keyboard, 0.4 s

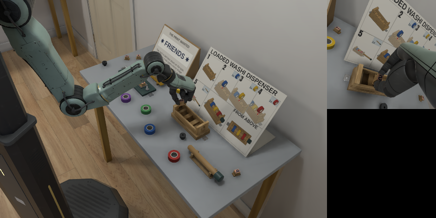R 86 864 964, 1 100 -1, 96 -1 29, 5, tips 20 40 148, 21 75 150, 8 54 76, -14 51 67. Base. Camera 996, 1 69 73, 100 -1 0

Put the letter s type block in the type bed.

> a69 w94 q4 x5
